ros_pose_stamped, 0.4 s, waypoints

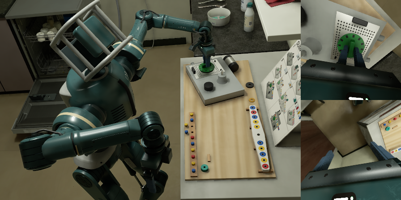R 382 -292 338, 0 0 -100, 0 100 0, 110. L 287 594 90, 0 0 -100, -63 78 0, 19. Base. Camera 709 -885 1236, -35 66 -66, 92 36 -13
right_pose: {position: {x: 0.3818, y: -0.2919, z: 0.3384}, orientation: {x: 0.000, y: -1.000, z: 0.000, w: 0.000}}
right_gripper: {position: 0.1100}
left_pose: {position: {x: 0.2871, y: 0.5944, z: 0.0899}, orientation: {x: -0.332, y: 0.943, z: 0.000, w: 0.001}}
left_gripper: {position: 0.0190}
base: {forward: 0.0000, left: 0.0000, turn_left: 0.000}

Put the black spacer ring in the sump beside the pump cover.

right_pose: {position: {x: 0.3817, y: -0.2921, z: 0.3384}, orientation: {x: 0.000, y: -1.000, z: 0.000, w: 0.000}}
left_pose: {position: {x: 0.3371, y: 0.5877, z: 0.1113}, orientation: {x: -0.362, y: 0.932, z: 0.000, w: 0.002}}
left_gripper: {position: 0.0540}
base: {forward: -0.0001, left: 0.0001, turn_left: 0.000}
